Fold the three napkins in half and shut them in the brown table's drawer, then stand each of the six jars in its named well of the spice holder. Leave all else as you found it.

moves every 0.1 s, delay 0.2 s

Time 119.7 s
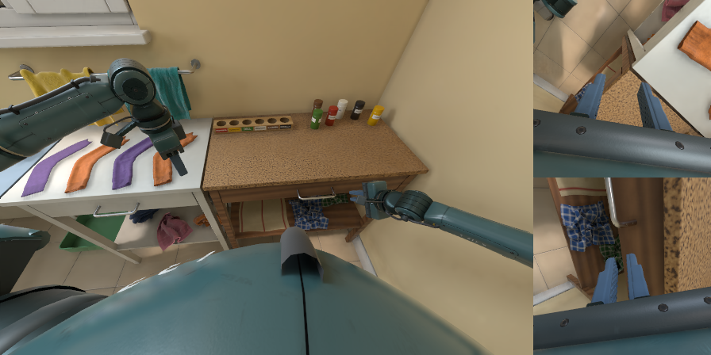C551 R572639344477575563479433572014e625567253 L437592333500600500438500578043e378552288

R512473484492492488500
R513473483492492488507
R514474482492492488500
R514475481493493488508
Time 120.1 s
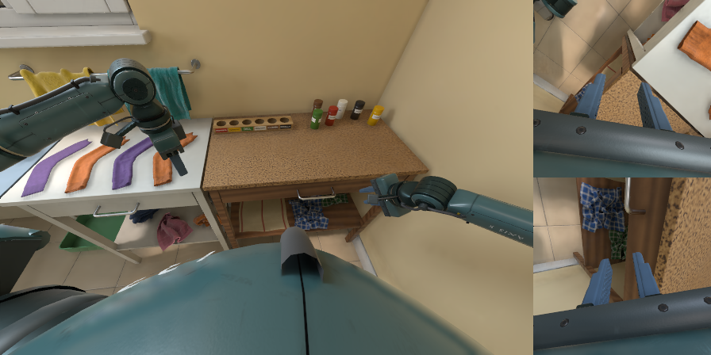C551 R577628337486584552460447575029e628558251 L437592333500600500438500578043e378552288

R516476478493493488500
R518476476493493488507
R521476475492493488500
R523475475492493488507
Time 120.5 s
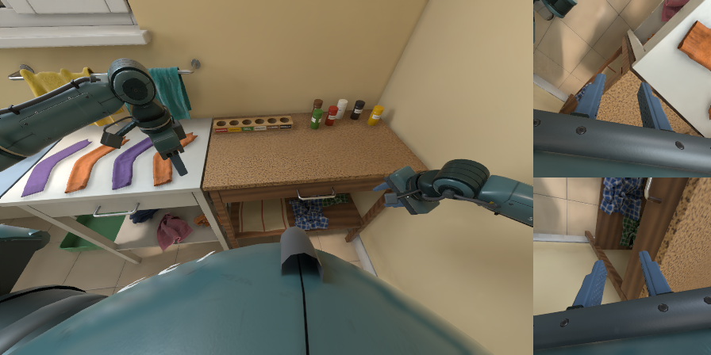C551 R584617329496590543444463574044e630552247 L437592333500600500438500578043e378552288

R525474474493492488500
R526474473493492488505
R524477474493494489500
R522480478494495491503
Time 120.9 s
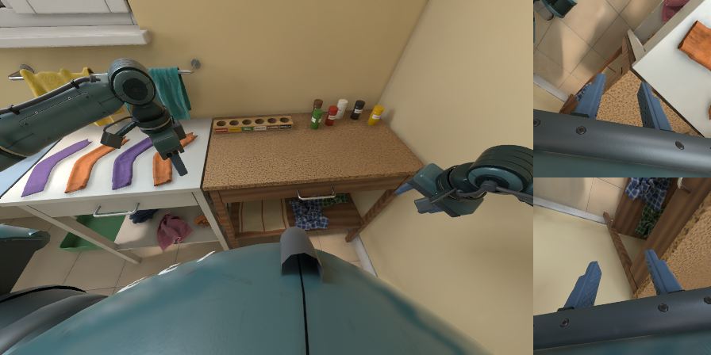C551 R594607318509594534431482570058e632546239 L437592333500600500438500578043e378552288

R517484483496496493500
R513489488497497495500
R506495493
R502498498
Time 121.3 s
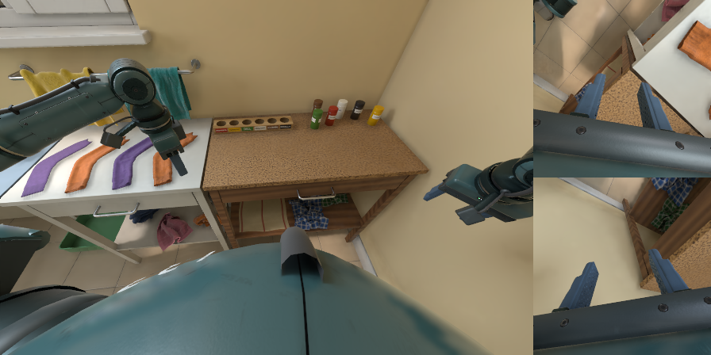C551 R603598309520594528424497565066e633543230 L437592333500600500438500578043e378552288

hold
hold
B501500501
B509500511
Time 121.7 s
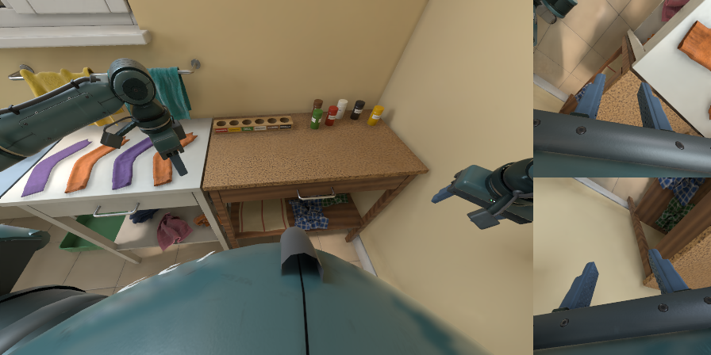C551 R605596307521594527423500564066e633542229 L437592333500600500438500578043e378552288

B524502528
B540504545
B549505556
B549505557
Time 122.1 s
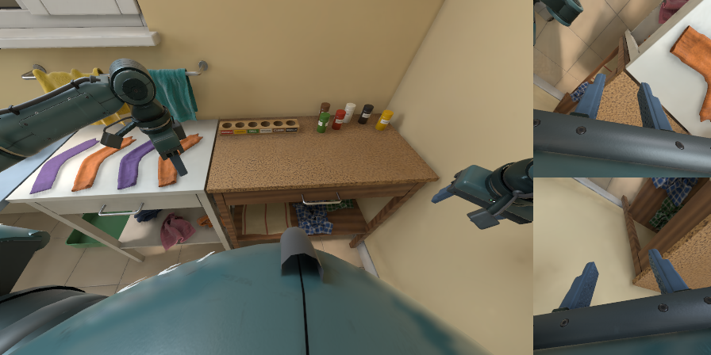C551 R605596308521594527423499564066e633542225 L437592333500600501438499578043e379552289

B542504549
B528502532
B512501514
L500499498500500500500 B501501503
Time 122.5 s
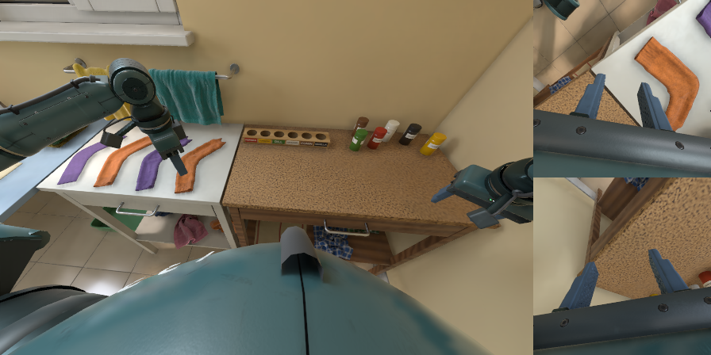C551 R605596307522594526423500564066e633542225 L437592333500600500438500578043e379552287

B499500500
B501500502
B503500503
B505500505
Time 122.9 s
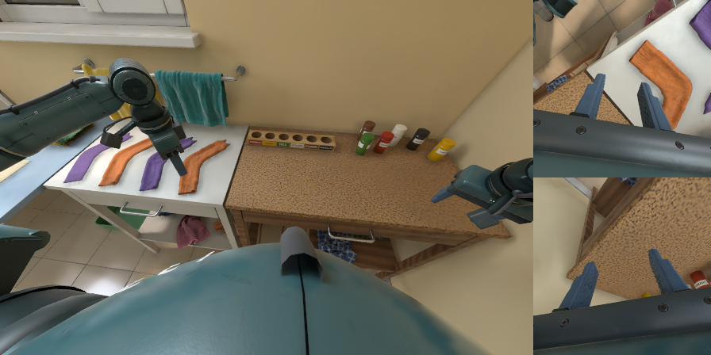C551 R605596307522594527423499564066e633542229 L437592333500600500438500578043e378552288

L500499500 B506500506
B506501507
B507501508
B508500509
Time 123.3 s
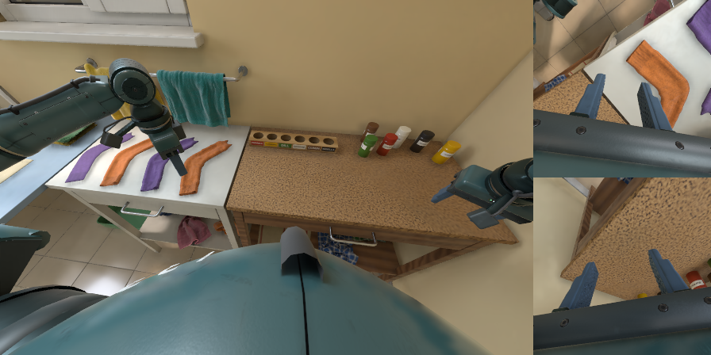C551 R605596307521594527423499564066e633542228 L437592333500600500438500578043e378552288

B509500510
B509501510
B509501511
B509501511
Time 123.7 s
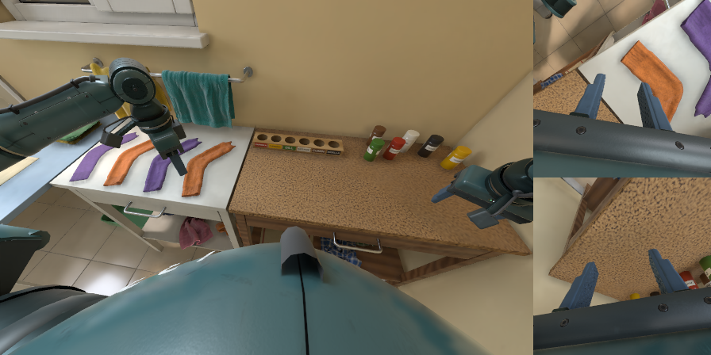C551 R605596307521594527423499564066e633542228 L437592333500600500438500578043e378552288

B510500512
B511500512
B511501513
B511501513
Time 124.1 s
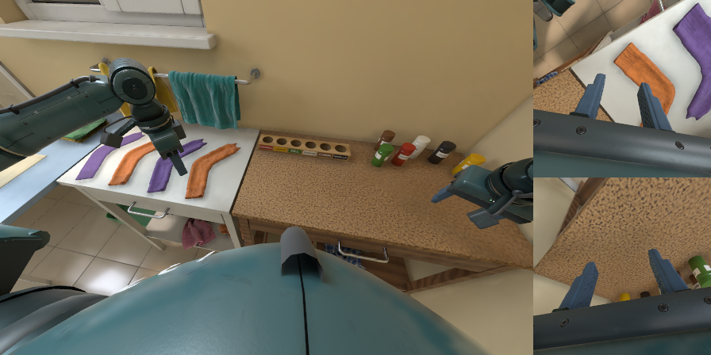C551 R605596307522594527423499564066e633542228 L437592333500600500438500578043e378552288

B511501513
B511501512
B511501512
B511500512
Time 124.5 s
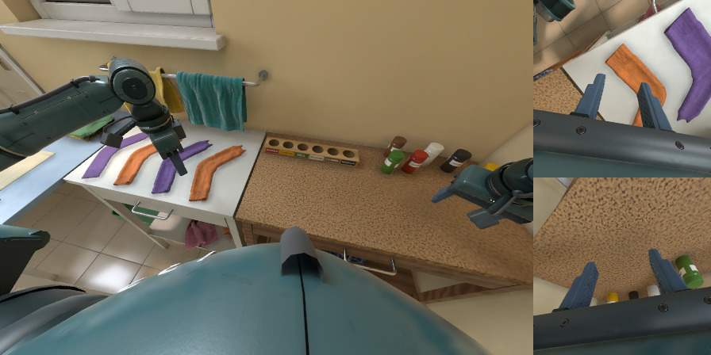C551 R605596307521594527423499564066e633542228 L437592333500600500438500578043e379552288

B510500513
B510501512
B510501511
B509501510
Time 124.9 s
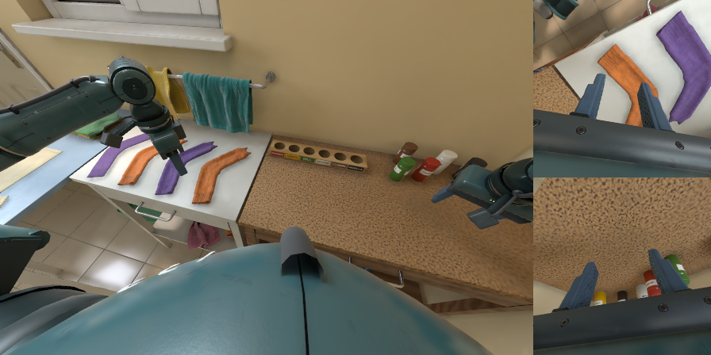C551 R605596307521594527423499564066e633542228 L437592333500600500438500578043e378552288

B508500510
B508500510
B508501509
B507501507
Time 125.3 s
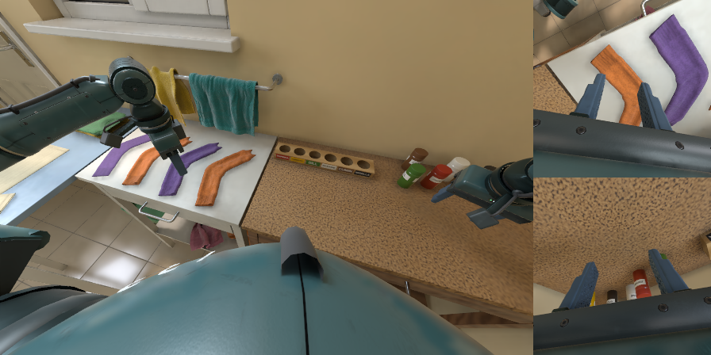C551 R605596307522594527423499564066e633542228 L437592333500600500438500578043e378552288

B505500506
B504500506
B504500505
B503500503
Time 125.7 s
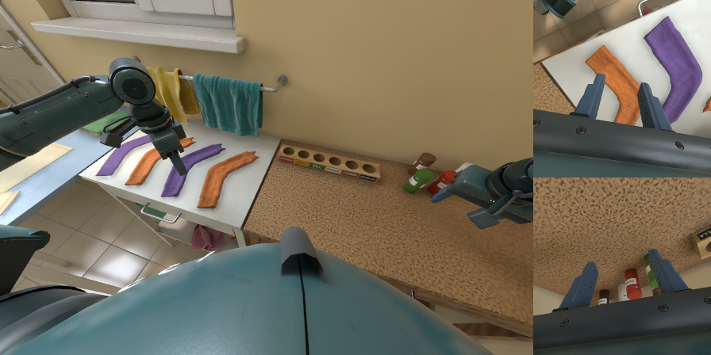C551 R605596307522594527423500564066e633542228 L437592333500600500438500578043e378552288

B502500502
hold
hold
hold
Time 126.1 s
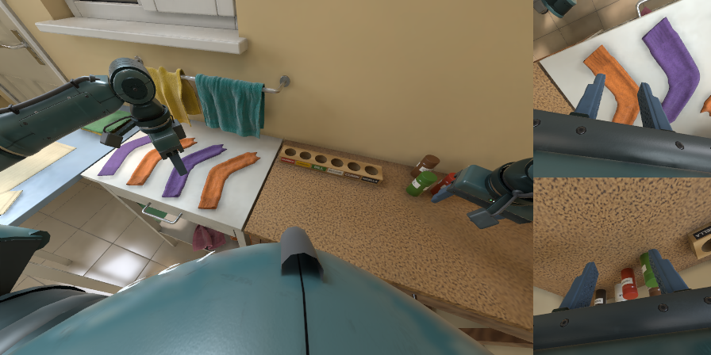C551 R605596307521594527423499564066e633542229 L437592333500600500438500578043e378552288

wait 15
R507501506
R514502513501500499500
R522504522502499499500
R528505527502499499497
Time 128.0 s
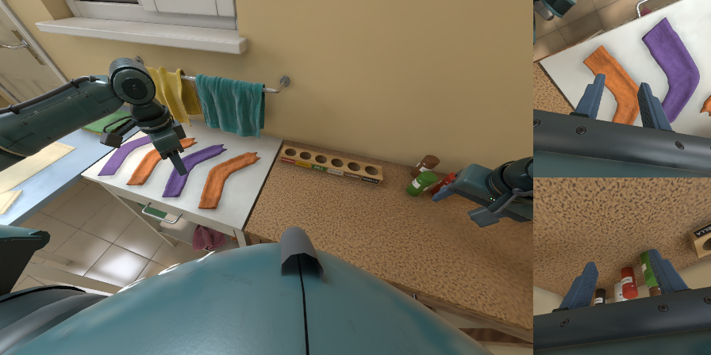C551 R607597309522594527423500564066e633542229 L437592333500600500438500578043e378552288

R532505529502499498500
R532505529502499498500
R532505530502499498500
R531505530502499498500
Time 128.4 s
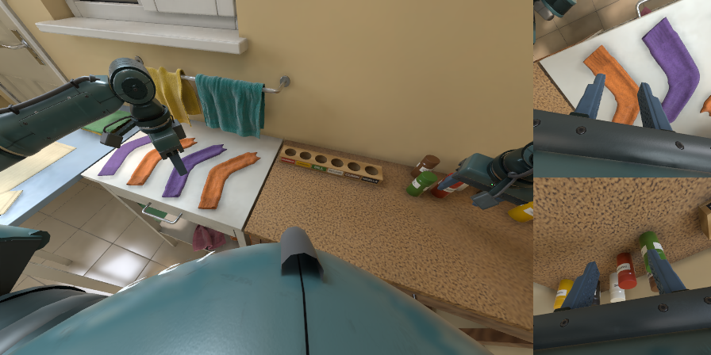C551 R619599321523593529422500563063e633544234 L437592333500600500438500578043e378552288

R527505527502499498500
R524504523502499498500
R518503517502499499500
R513502512
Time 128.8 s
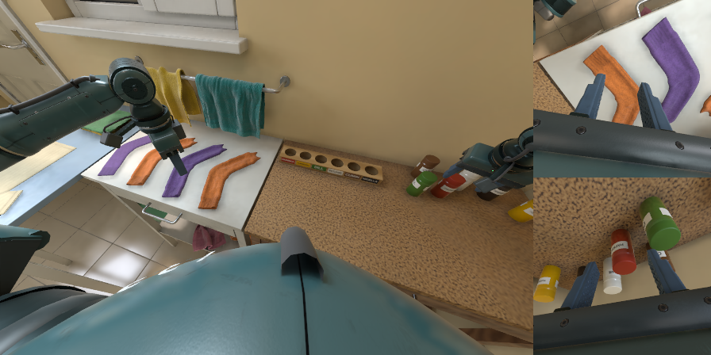C551 R631601333525591532421500562063e632546241 L437592333500600500438500578043e378552288

R507501507
hold
hold
hold
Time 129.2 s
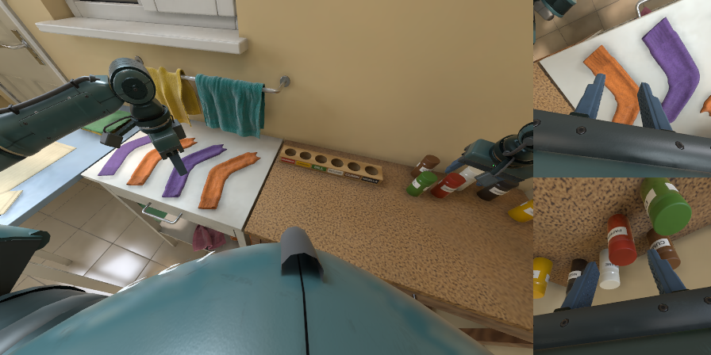C551 R636602337525591533421500561063e631547245 L437592333500600500438500578043e378552288

hold
hold
R499501499
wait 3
R502504502500500500497
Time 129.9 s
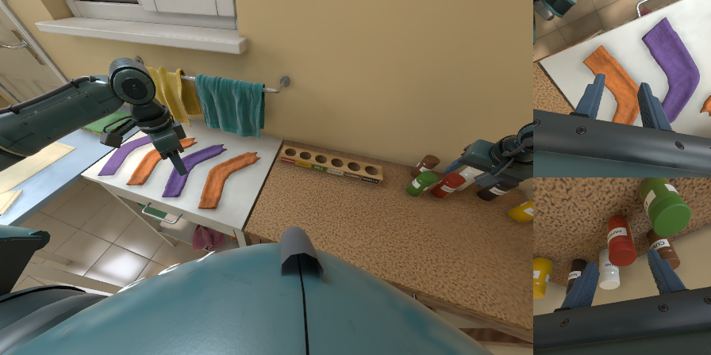C551 R635602337526591533421500561063e631547245 L437592333500600500438500578043e378552288

R503510503
R505516506
R506520507
R506520507
R505517506500500499497
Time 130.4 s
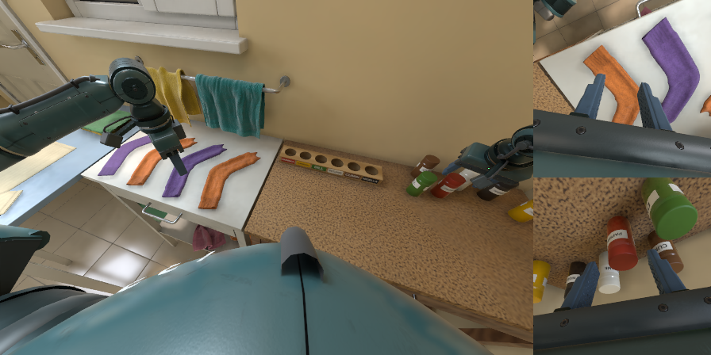C551 R637606339525591533421500561063e631548246 L437592333500600500438500578043e378552288

R504513505
R503509503
R502505502
hold
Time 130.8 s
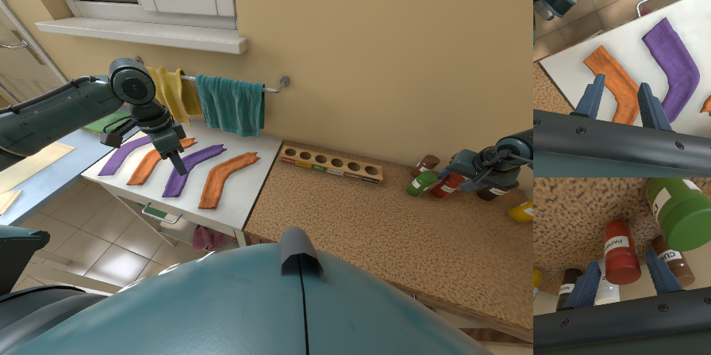C551 R639613341526591533421501561059e630551249 L437592333500600500438500578043e378552288

R500500500
hold
R500499500500500500496
hold
R500500500500500500496
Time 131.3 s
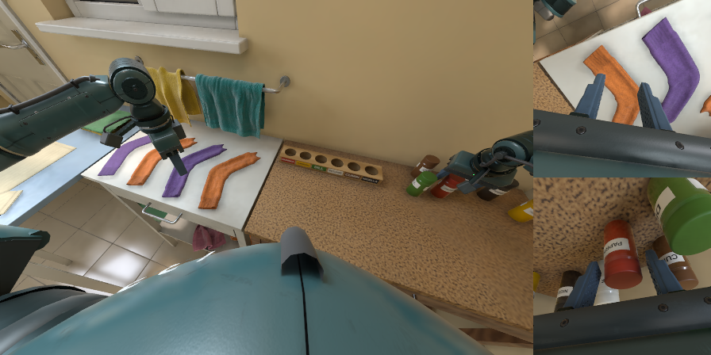C551 R639614342526591533421500561059e630551250 L437592333500600500438500578043e378552288

hold
R500500500500500500496
R500500500
R500500500500500500496
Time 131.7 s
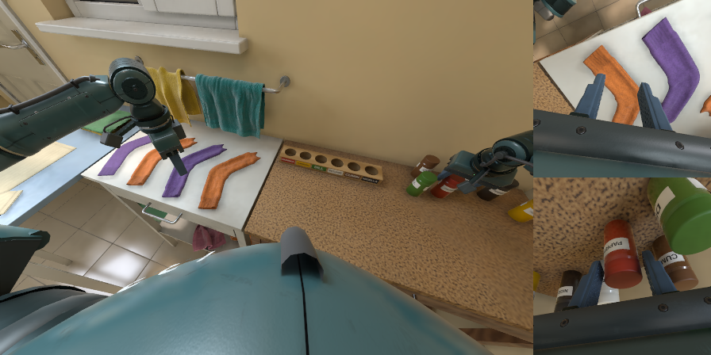C551 R639614342526591533421500561047e630551250 L437592333500600500438500578043e378552288

hold
R500500500500500500496
hold
hold
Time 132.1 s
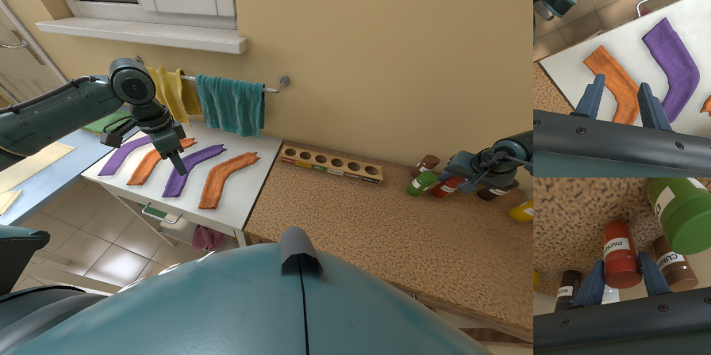C551 R639614342526591533421500561043e630551250 L437592333500600500438500578043e378552288

hold
R500490499500500501496
R499478499
R498465499
R494458498
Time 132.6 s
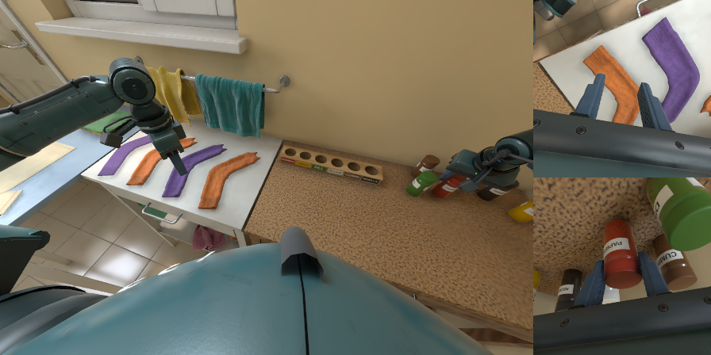C551 R639612341525591533421500561042e630551249 L437592333500600500438500578043e378552288

R486457498500499500500
R478463499500498500500e501489500
R472478503500498500500
R468491508500498500500
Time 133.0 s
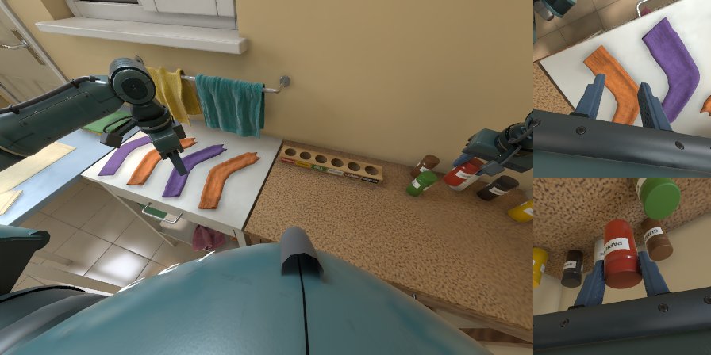C551 R634593341525591534420500560042e631546248 L437592333500600500438500578043e378552288

R463498512500498500500
R459499513500498500500
R456499514500498500500
R453499516500498500500
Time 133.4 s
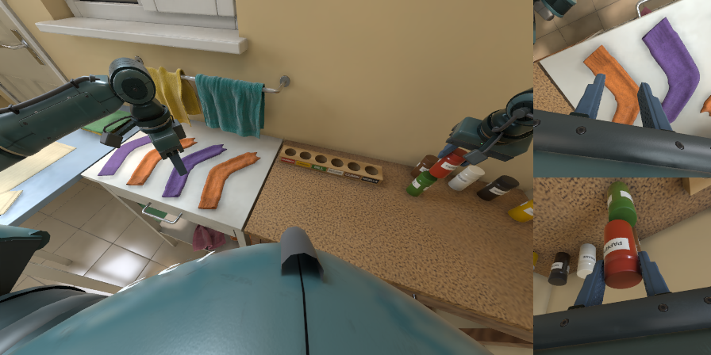C551 R621591344524591534419500558042e630546252 L437592333500600500438500578043e378552288

R451499517500498500500
R449499517500498500500
R449499517500498500500
R450499517500498500500
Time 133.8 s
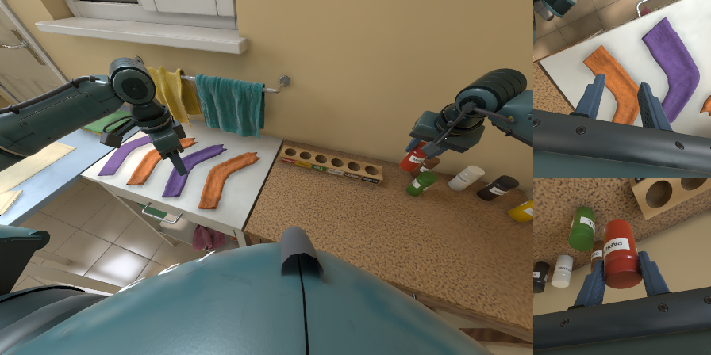C551 R600591350523591535417500556042e625547264 L437592333500600500438500578043e378552288

R451500517
R453500516500498500500
R452500517
R451499519500498500500
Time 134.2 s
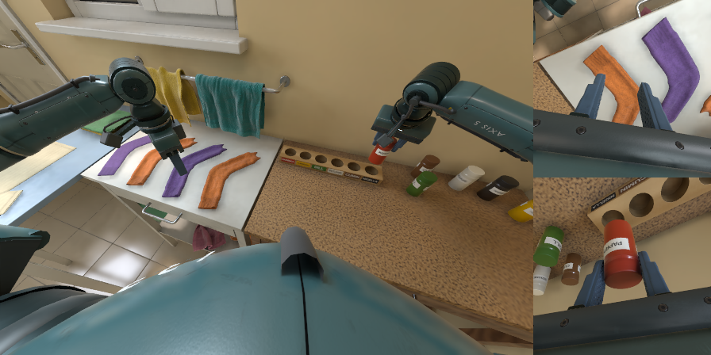C551 R579591357522591536416500554042e616549278 L437592333500600500438500578043e378552288

R450499520
R448500521501498500500
R448500522501498500500
R448500523500498500500
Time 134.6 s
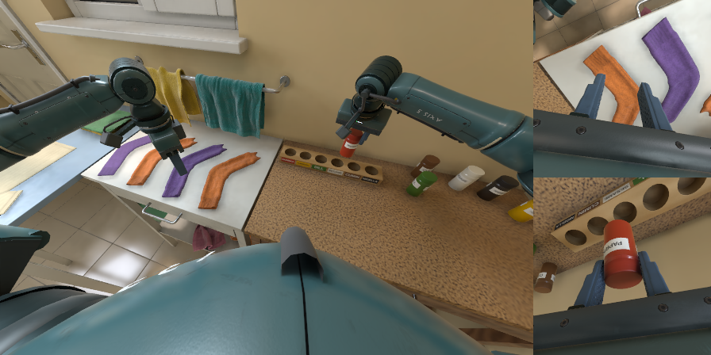C551 R558590365522591536414500552042e602549292 L437592333500600500438500578043e378552288

R451500522500498500500
R454501521
R459501519501498500500
R464501517
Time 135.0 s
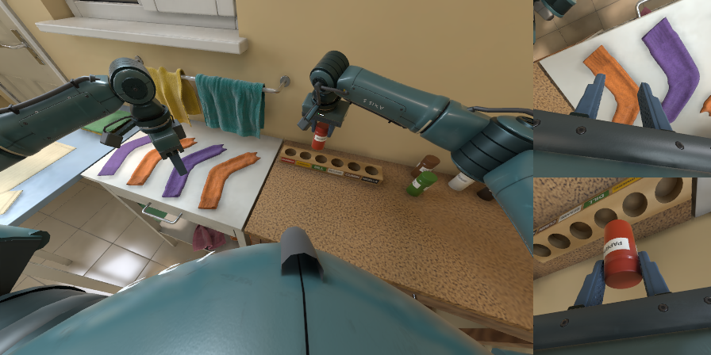C551 R536591374521591537413500549042e583548303 L437592333500600500438500578043e378552288

R471501514500498501500
R477504511
R484515508
R490527505501499500500
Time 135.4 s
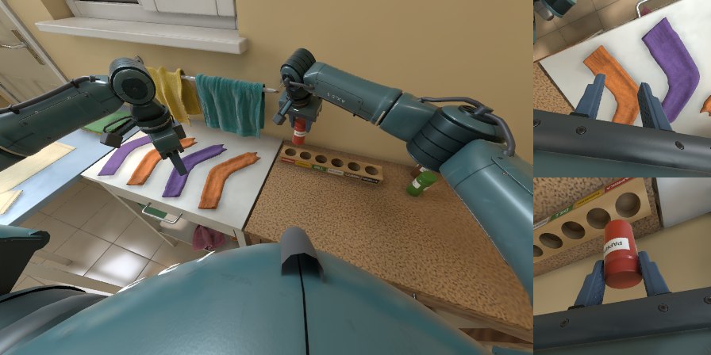C551 R522592380520591537412500547042e566547307 L437592333500600500438500578043e378552288

R494529503
R497522502
R499511501
hold
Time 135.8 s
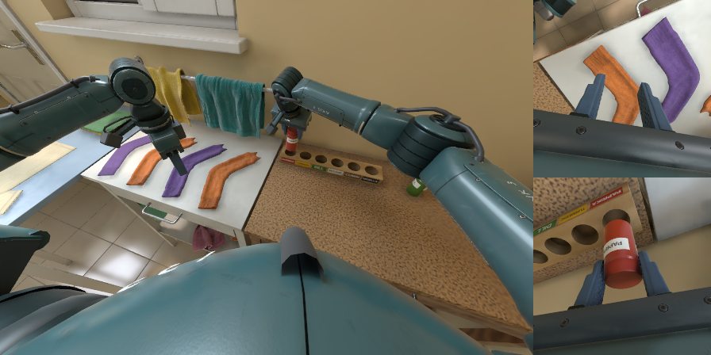C551 R517602382519591538411499546042e560550308 L437592333500600500438500578043e378552288

hold
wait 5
R500501500
R501504499
R501506498
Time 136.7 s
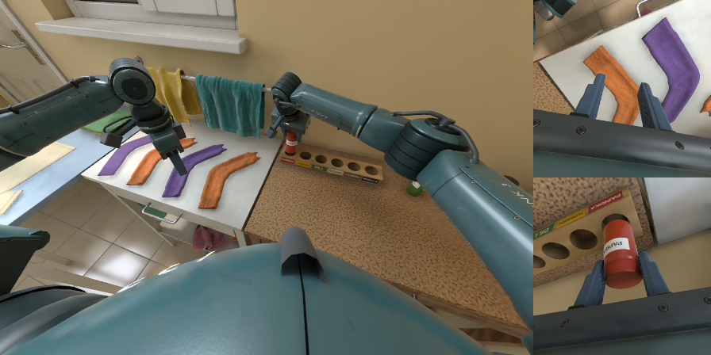C551 R517603382519591538411499546042e559552308 L437592333500600500438500578043e378552288

R501506499
R500506500
R500506500
hold
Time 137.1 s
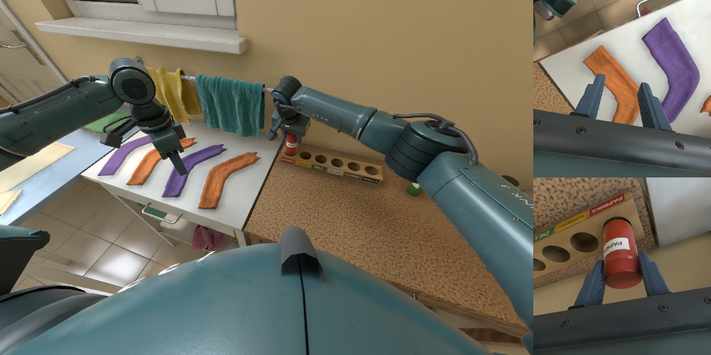C551 R518605382519591538411499546042e560553307 L437592333500600500438500578043e378552288

hold
hold
R500501500
R500503500
R500506500
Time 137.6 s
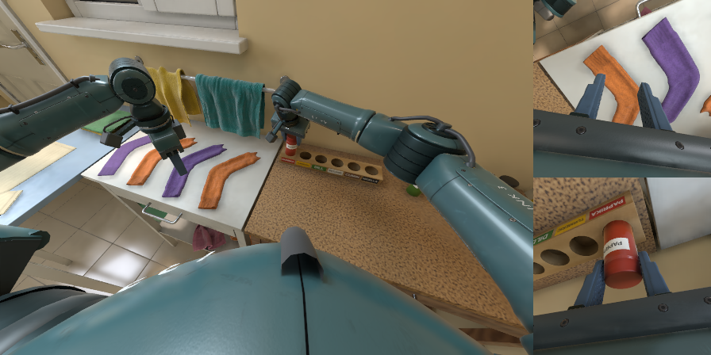C551 R518607382519591538411499546042e559554307 L437592333500600500438500578043e378552288

R500507500
R500507500
R500507500
R500507500
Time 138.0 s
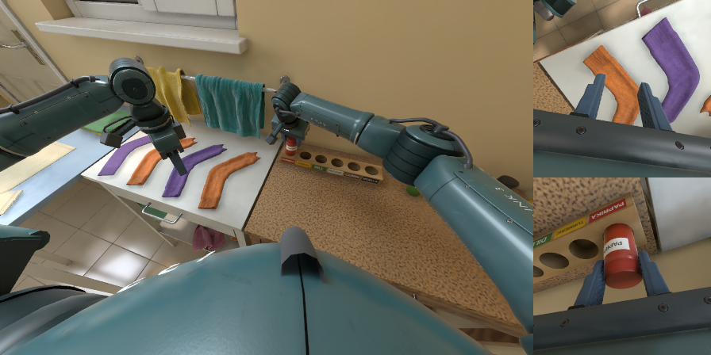C551 R518609382519591538411499546042e559555307 L437592333500600500438500578043e378552288

R500506500
R500504500
R500503500
R500503500499500500500
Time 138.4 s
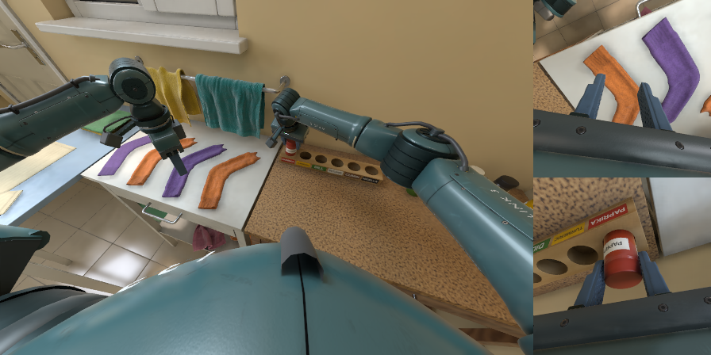C551 R518612382519591538411499546042e559556307 L437592333500600500438500578043e378552288

hold
hold
R500502500500500500511
R500500500
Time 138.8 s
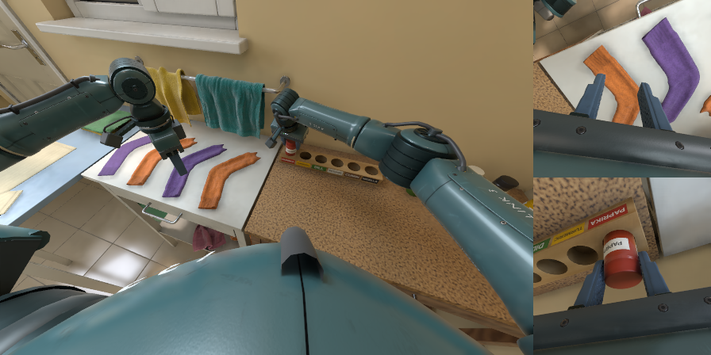C551 R518612382520590538411500546042e558556307 L437592333500600500438500578043e378552288

hold
hold
R500499500
hold
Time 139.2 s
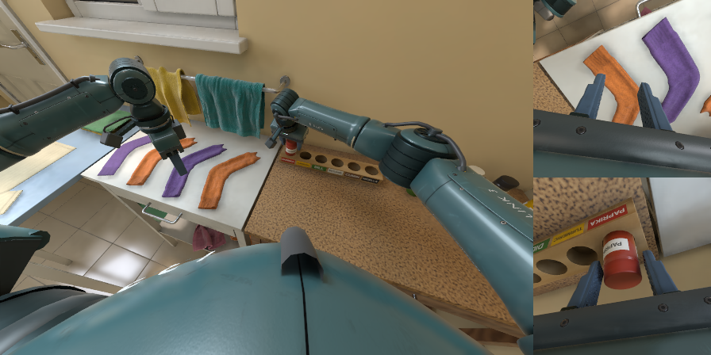C551 R518612382520590538411500546053e558556307 L437592333500600500438500578043e378552288

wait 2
R497490496
R495480492
R495475490500501500500
R496476488
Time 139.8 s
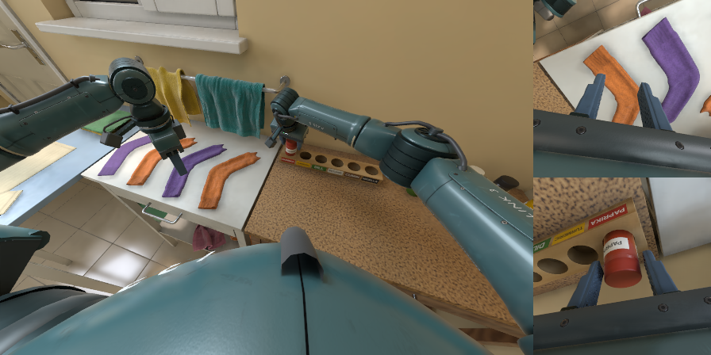C551 R517611381520591538411500546053e559555307 L437592333500600500438500578043e378552288

R501484488499503500500
R508492489500504500503
R515496489500505500500e517504497
R522497487500505500500
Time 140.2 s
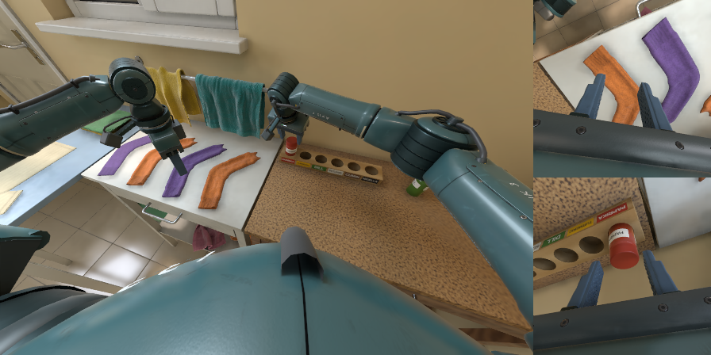C551 R516601376521591537413500549053e563551307 L437592333500600500438500578043e378552288

R529498485499505500500
R533498484500505500500
R538498482500505500500
R542498481500505500500
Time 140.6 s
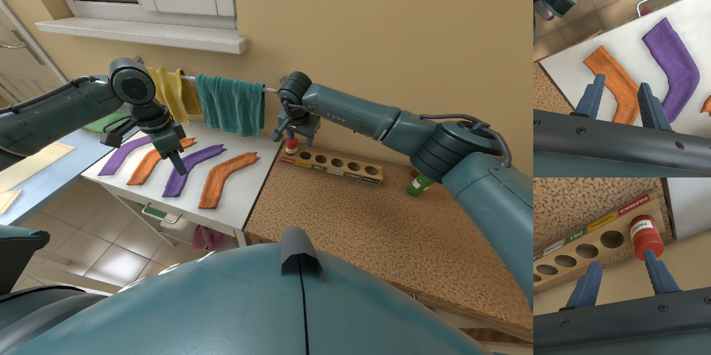C551 R525600371523591536416500554056e572552306 L437592333500600500438500578043e378552288

R547499480499505500503
R548499480499505500500
R551499479500505499500
R551499479500505499500
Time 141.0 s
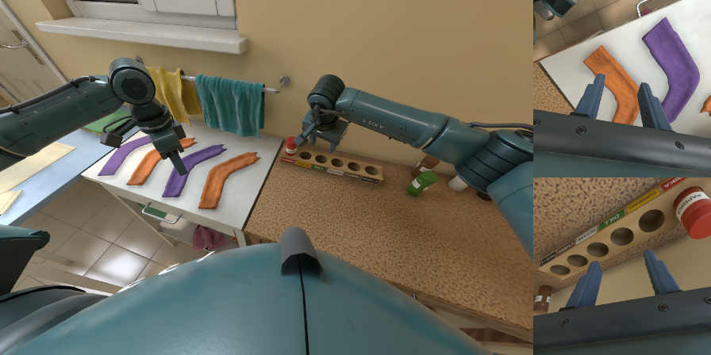C551 R542599364525591534420499560059e589552300 L437592333500600500438500578043e378552288

R553499479499505500500
R553499480499505500500
R553500480500505500503
R552500481500505500500
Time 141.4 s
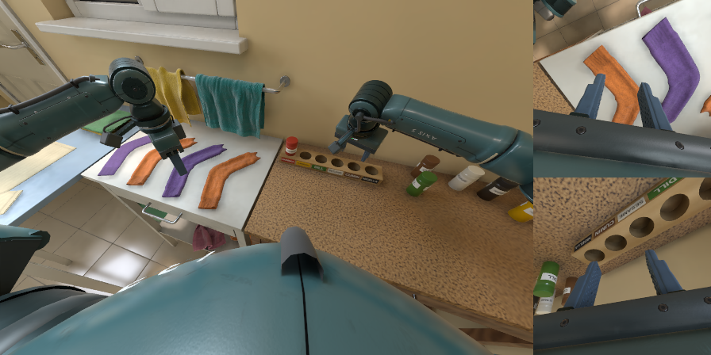C551 R565599355528591532425500566059e606551289 L437592333500600500438500578043e378552288

R549500482500505500500
R547500483500505500500
R545500484500505500500
R543500485500505500500
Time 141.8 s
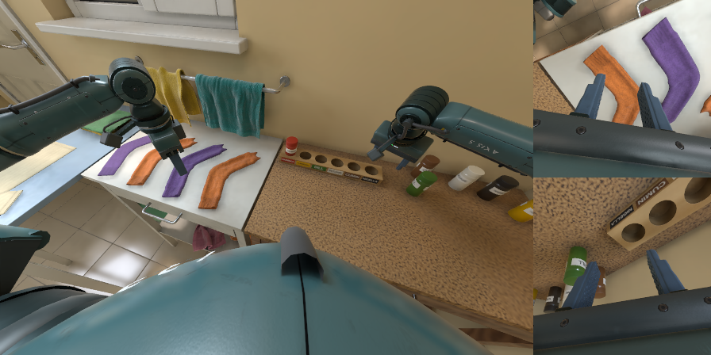C551 R587598348530591530430500571062e619550274 L437592333500600500438500578043e378552288

R541500486500505500500
R541500485500505500500
R541500486500505500500
R541501486500505500500
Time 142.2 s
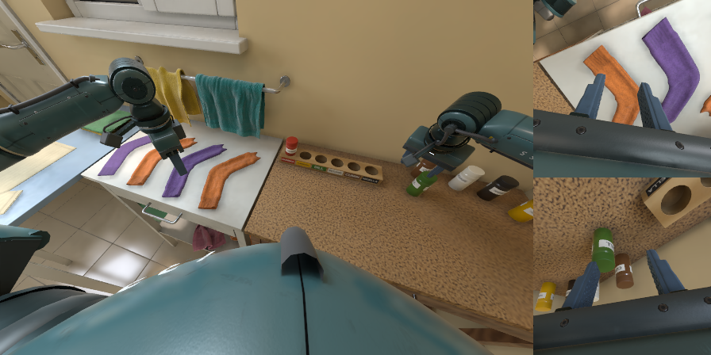C551 R605598342532591528435499576062e626549262 L437592333500600500438500578043e378552288

R540501486500505500500
R540501486500505500500
R540501487500505500500
R540502487500505500500
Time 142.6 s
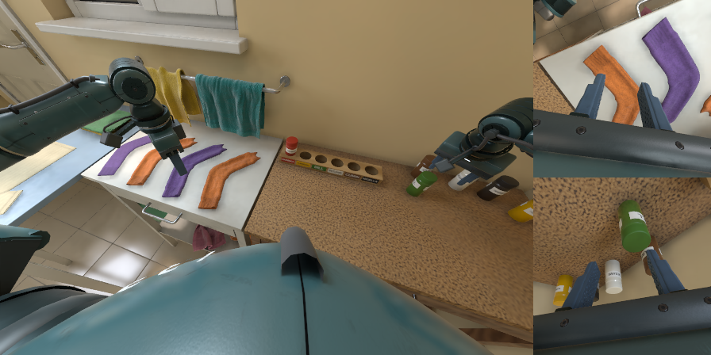C551 R623599336533591525441499580062e630547251 L437592333500600500438500578043e378552288

R541502487500505500500
R541502487500505500500
R541501487500505499500
R541502487500505499500
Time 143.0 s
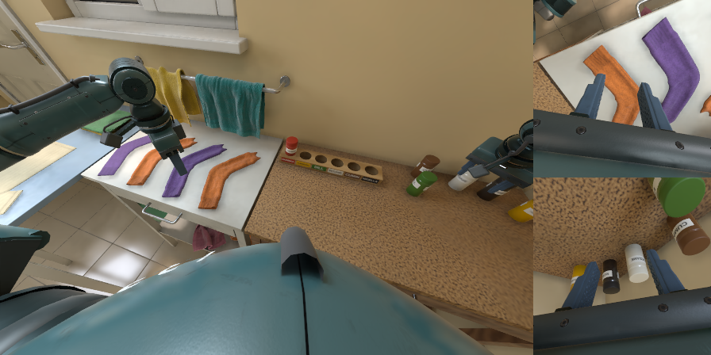C551 R640599331535591523447499585062e632546244 L437592333500600500438500578043e378552288

R541502488500505500500
R540503488500504500500
R541502488500504500500
R540502488500505500500
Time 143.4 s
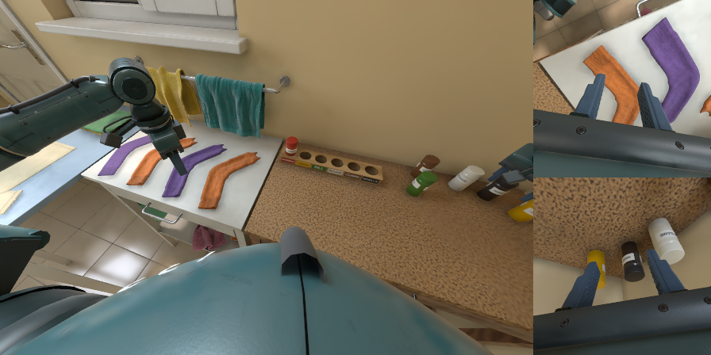C551 R658600326537591520453500588062e632546240 L437592333500600500438500578043e378552288

R536503490500505500500
R532503492500504500500
R524502494500503500500
R516501496
